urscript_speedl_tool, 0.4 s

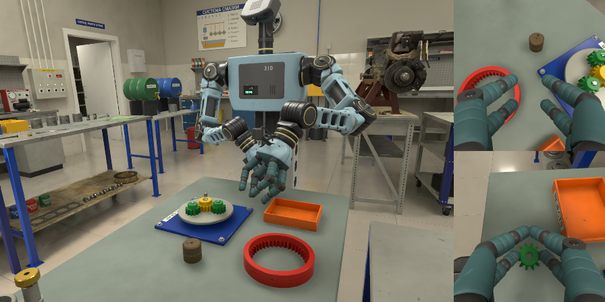R 155 318 851, 61 72 -34, -49 0 -87, 0, tips 19 -6 131, 19 7 131, -19 21 131, -19 -21 130. L 56 255 604, -54 76 -36, -51 4 86, 29, tips 19 23 131, 19 -22 131, -19 -23 131, -19 23 131. Base. Camera 382, -1 25 97, 100 3 0

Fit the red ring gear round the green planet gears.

speedl(in_tool([-0.023, 0.166, -0.142, -0.25, 0.00, 0.26]), a=5) # right
rq_move(255) # right
set_thumb([0.000, 0.000, 0.000]) # right
set_index([0.000, 0.003, -0.001]) # right
set_middle([0.000, 0.000, 0.000]) # right
set_ring([0.000, 0.000, 0.000]) # right
speedl(in_tool([-0.045, -0.035, 0.010, 0.02, -0.28, 0.60]), a=5) # left
rq_move(219) # left
set_thumb([0.000, -0.010, -0.004]) # left
set_index([0.000, 0.017, -0.008]) # left
set_middle([0.000, 0.015, -0.005]) # left
set_ring([0.000, -0.015, -0.005]) # left
set_base([0.000, 0.000, 0.000])
